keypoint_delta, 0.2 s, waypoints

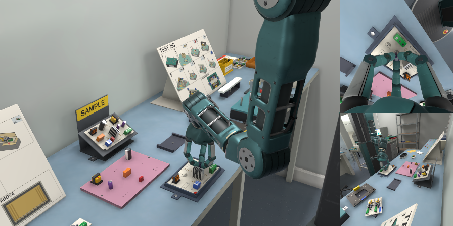R 97 648 955, 1 100 0, -30 1 -95, 7, tips 0 -11 151, 11 6 151, -10 6 151. Base. Camera 692, 0 44 90, 100 0 0

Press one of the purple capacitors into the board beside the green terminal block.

R501500499498500497501500505t500516491i478487484m522487484 B500500500
